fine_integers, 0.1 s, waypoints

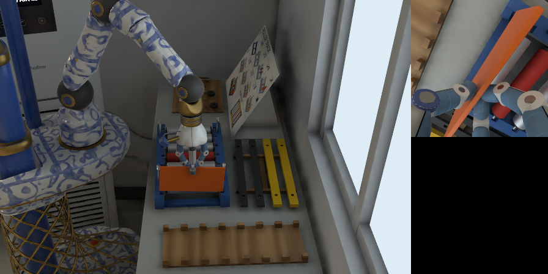R 264 -395 141, -3 -9 -100, 45 89 -9, 3, tips 0 -12 147, 6 6 144, -6 6 144. Base. Camera -302 -1437 1071, 41 71 -57, 87 -50 0
26369,-39452,14062,-7339,-30421,1474,311,0,-1159,14668,646,583,14422,-598,586,14422,0,0,0

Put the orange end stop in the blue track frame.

26558,-39521,12012,-7332,-30417,1493,0,0,-138,14142,107,24,14055,-47,27,14047,-6,-8,1
